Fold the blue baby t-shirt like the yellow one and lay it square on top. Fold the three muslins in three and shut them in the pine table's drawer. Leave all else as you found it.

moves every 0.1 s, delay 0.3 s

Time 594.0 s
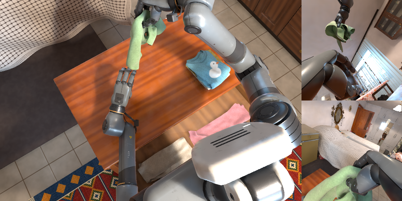C568 R493661379464593488430482569000t519541621i524557625m506556624r487549621e585690351 L479731368524534591491594467033t517478623i526429624m506428624r485428621e480723234

hold
hold
hold
R500501500
hold
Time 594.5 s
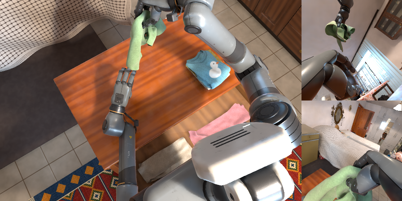C568 R493661378464592487430483570000t519541621i524557625m506556624r487549621e585690351 L479731368524534591491594467033t517478623i526429624m506428624r485428621e480723234

hold
hold
R500501500501498500500 L498501497498500499500
R500501499501497500500 L494500495497501499500
R500501498501495500500 L490500491496503498500
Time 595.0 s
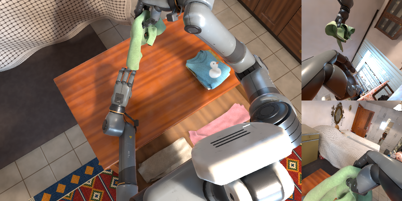C568 R493661378464592487430483570000t519541621i524557625m506556624r487549621e585690351 L479731368524534591491594467033t517478623i526429624m506428624r485428621e480723234

R500501498501493501500 L486498488494504497500
R500501498501492501500 L482498485492504497500
R500501497502490501500 L479497483491505496500
R500501497502489501500 L478496481490506495500
R500501497502489501500 L478496481490506495500
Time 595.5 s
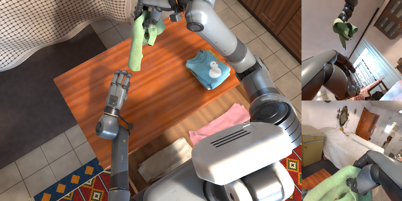C568 R493661378465592486424481563000t519541621i524557625m506556624r487549621e585691350 L475731363529540587493591460033t517478623i526429624m506428624r485428621e473722230

R500501497502488501500 L480496483490506495500
R500501497502488501500 L482496484489506495500
R500500497502489501500 L484496486489506495500
R500501497502489501500 L486495488490506495500
R501501497502488501500 L489495491490507495500
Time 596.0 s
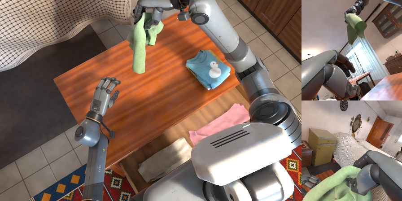C568 R493661376466592482413477544000t519541621i524557625m506555624r487549621e585691350 L464729353543553573495582444033t517478623i526429624m506428624r485428621e453715220

R501501497502488501500 L492495493490506495500
R500501498502489501500 L495496495490504494500
R500501497502489501500 L497496496490502492500
R500501496502488501500 L497495496491500491500
R500501497501488501500 L497495496491500491500
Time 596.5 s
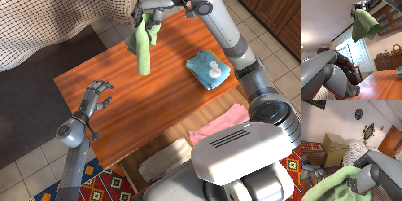C568 R493661374469593479406474523000t519541621i524557625m506555624r487549621e584690351 L458726347555561556495570429033t517478623i526429624m506428624r485428621e435703218

R500502497501488501500 L497495496491500491500e489487500
R500503497501489502500 L497496496491500491500e490487500
R500504497501489502500 L498495497491501491500e489485501
R501505497502488502500 L499494497491501491500
R500507497502488502500 L498495497490500491500
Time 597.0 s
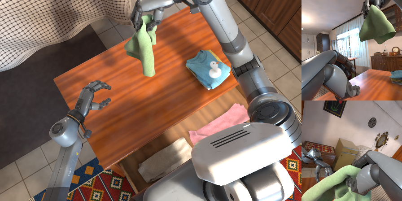C568 R493661372472593475404471501000t519541621i524557625m506555624r487549621e581689352 L457723344566560545505556417033t517478623i526429624m506428624r485428621e427695218

R500508497501489502500 L498495497490500490500
R500509497501489502500 L498494498491500490500
R500510497501488502500 L499494498491501491500
R500511497501488502500 L499494498491501491500
R500511498501489502500 L499494498491500491500
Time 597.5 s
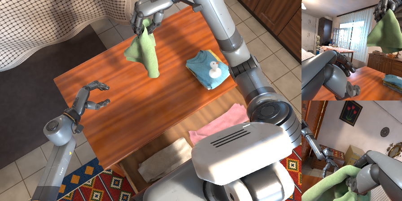C568 R493664371474592472408467480000t519541621i524557625m506555624r487549621e579689352 L456720342577554533513538408033t517478623i526429624m506428624r485428621e422687219

R500512497501489502500 L499494499491500491500
R500512497501488502500e500496503 L499494499491501491500
R500512497501489502500e505493505 L499494499491501491500
R501512498502490502500e502494504 L499494500491500492500
R501511498501491502500e500496503 L499495500492500493500
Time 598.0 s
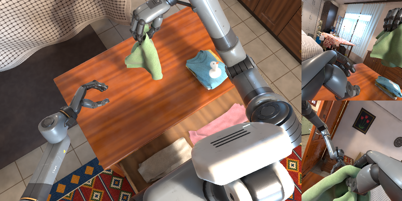C568 R493670369476592468416464459000t519541621i524557625m506555624r487549621e577690351 L456716341586545524517518403033t517478623i526429624m506428624r485428621e418679221

R500509497501492501500e501495503 L500496499494500494500
R500506499501494501500e502493504 L499498500496500496500
R500504499e503494504 L500498500497500498500
R500503500500499500500e502496502
hold
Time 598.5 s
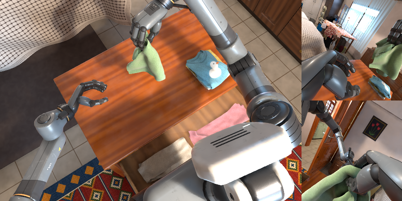C568 R493675368479592467426463444000t519541621i524557625m506555624r487549621e578688353 L456712340592535518518502402033t517478623i526429624m506428624r485428621e415674223

hold
hold
hold
hold
hold
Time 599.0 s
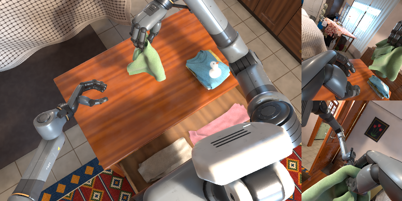C568 R493676368479592466427463443000t519541621i524557625m506555624r487549621e579686353 L456712340592535517518500402033t517478623i526429624m506428624r485428621e415672224

hold
hold
hold
L501499504500501499500t500501500i500499500m500499500r500499500
L501497508501501498500t500502500i500498500
L503495512501501497500m500499500r500499500
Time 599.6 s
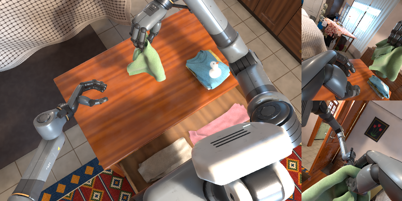C568 R493676368479592466427463443000t519541621i524557625m506555624r487549621e579686353 L456712340592535517518500402033t517478623i526429624m506428624r485428621e415673224

L504494515501501497500t500502500i500498500m500498500r500498500
L507493518501501496500
L510492520501501495500t500502500i500498500m500498500r500498500
L513493519501501495500
L514495518501501495500t500502500m500498500r500498500
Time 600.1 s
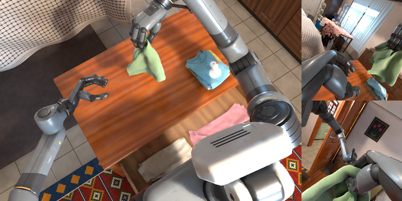C568 R493676368479592466427463443000t519541621i524557625m506555624r487549621e579686353 L457709345594531515516500401036t517480623i526427624m506427624r485427621e415674229

L517498515501501496500i500499500
L519500512501501497500
L521501509500500498500
L521502506
L520502503
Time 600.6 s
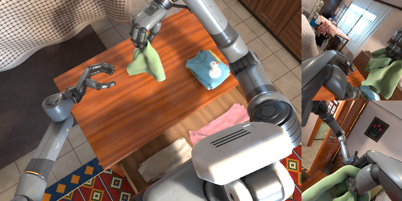C568 R493676368479592467427463443000t519541621i524557625m506555624r487549621e579686353 L465705355597522514514500401041t516482623i526425624m506424625r485424621e417678238

L518503501
L513504500
L509503500
L504502500
hold
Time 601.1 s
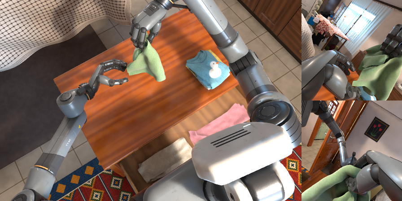C568 R493676368479592466427463443000t519541621i524557625m506555624r487549621e579686353 L476706358597520513514500401042t516482623i526424624m506424625r485424621e419682242

hold
L502501500t500498500i500502500m500503500r500503500
L504501501t501495500m500501500r500505500
L506501501t501485498i499507499m500504499
L506501501t500497500i500503500m500504500r500504500
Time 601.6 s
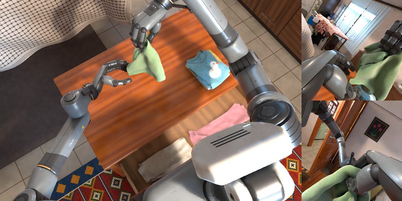C568 R493676368479592466427463443000t519541621i524557625m506555624r487549621e579686353 L478706358597520514514500401041t516482623i526424624m506424625r485424621e419682242

L506501500t500498500i500503500m500504500r500504500
L505501500t500500501i500503501m500504501r500505500
L504501501m500505500r500504500
L503501501t500498500i500504500m500505500r500503500
L502501500t500495499i500504499m500502499
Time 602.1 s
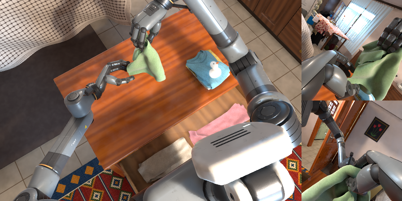C568 R493676368479592466427463443000t519541621i524557625m506555624r487549621e579686353 L481706358597520513514500401028t517474623i526429624m506429624r485431621e420683243

Lt501485496i499509498m500504499
Lt500499500i500501500m500501500
Lt500495499i500504500m500503500r500503500
Lt499506502i500499501m500501501
Lt500498500i500502500m500501500
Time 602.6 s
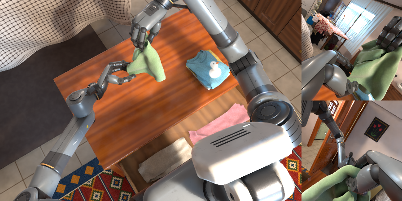C568 R493676368479592466427463443000t519541621i524557625m506555624r487549621e579686353 L482706358597520513514500401011t518464621i525438624m506436624r486435621e420684243

Lt501486495i499508497m500504498
Lt500500501i500502500m500503500r500502500
Lt500500501i500501500m500501500r500502500
Lt499508503i500496502m500499501
Lt500497499i500502500m500501500r500505500
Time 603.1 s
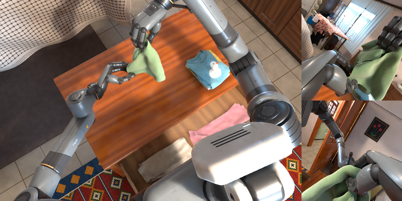C568 R493676368479592466427463443000t519541621i524557625m506555624r487549621e579686353 L482706358597520513514500401002t517459620i524443623m506439623r486437621e420683243

Lt502486495i499507497m500505498r500505500
Lt500500501i500502500m500503500r500502500
Lt500497499i500502500m500501500r500502500
Lt502486494i499509497m500503499r500502500
Lt504474487i499516493m500507497r500503500
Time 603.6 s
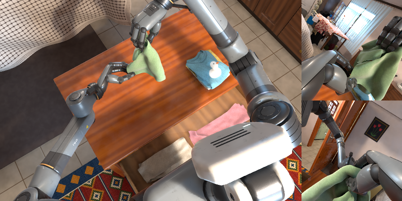C568 R493676368479592466427463443000t519541621i524557625m506555624r487549621e579686353 L482706358597520513514500401000t518458621i524444623m506442623r487443621e420683243

hold
Lt504478489
Lt504478489i499516493m500506498r500501500
Lr500501500
Lm500507497r500502500
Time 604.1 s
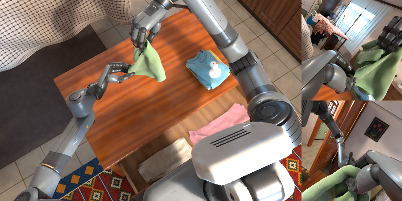C568 R493676368479592466427463443000t519541621i524557625m506555624r487549621e579686353 L482706358597520513514500401000t516455620i524444624m506444623r487446621e420683243

Lt505478489i499517493
hold
hold
Lt505477488i499518492m500508497r500501500
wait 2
L497500498500500501500
R500501499 L495498496501499503500
L491496493501498505500
L489494491501498506500
R500501499 L486491489501498508500
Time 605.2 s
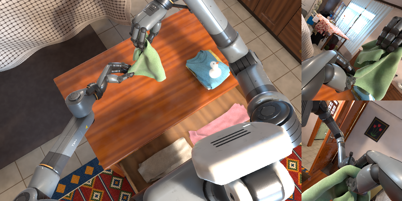C568 R493676368479592466427463443000t519541621i524557625m506555624r487549621e579686353 L481706358597521514514500401000t516454621i524444624m506445623r487449621e420683243

L484490488501497510500
L484488488501497510500
R501502500 L486486489501497511500
L488485491501496512500
R500502500 L489485492500495512500
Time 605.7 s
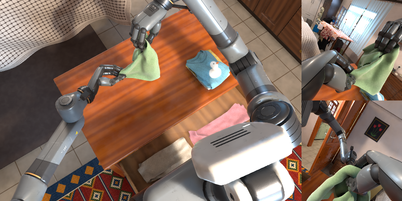C568 R493676367479592466427463443000t519541621i524557625m506555624r487549621e579687353 L474702353592535519519505402000t516454621i524444624m506445623r487449621e415675236

R500503500 L490483493500494513500
L491482493500494513500
R500502500 L492481493500495513500i498519492
R500502500 L493480494500495513500
L494480495501495513500
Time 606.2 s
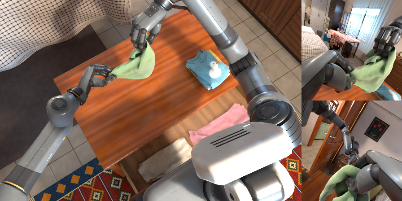C568 R493677367479592466427463443000t519541621i524557625m506555624r487549621e579687353 L467693348579555528526511404000t516453620i524444624m506445623r487449621e411658229

R501502500 L496481496501495513500r500501500
L499481498500494513500m500508497e511447501
R500502500 L500481500500494513500e513452502
L500484499499493513500e514458502
R500502500 L501482500499493513500t505476487e513465502
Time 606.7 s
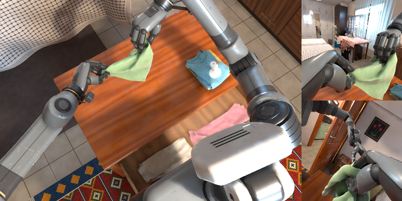C568 R493678367479592466427463443000t519541621i524557625m506555624r487549621e579687353 L463683346560571536532520408000t516454621i524444625m506445623r487449621e412633227

L501484501499493513500e512471503
R501502500 L502485501499494513500e511476504
R501502500 L502486502499495511500e509482504
R501502500 L502489501499496508500e507487503
R500502500 L501493501499497506500e504492502
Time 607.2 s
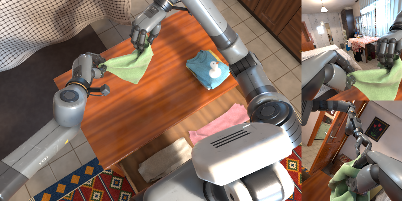C568 R493678367479592466427463443000t519541621i524557625m506555624r487549621e579688353 L463674346536584541538527412000t516454621i524444625m506446624r487450621e418613228

R500502500 L500495500500497505500e502496501
R500502500500499500500 L499498500
hold
hold
hold
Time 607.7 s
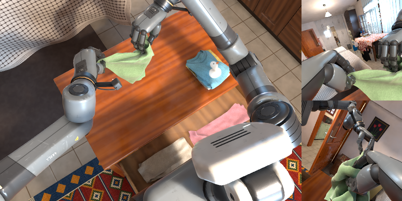C568 R493678367479592466427462443000t519541621i524558625m506555624r487549621e580688353 L463669346522588542540531414000t516453620i524444625m506446624r487450621e421607230

hold
hold
hold
hold
hold
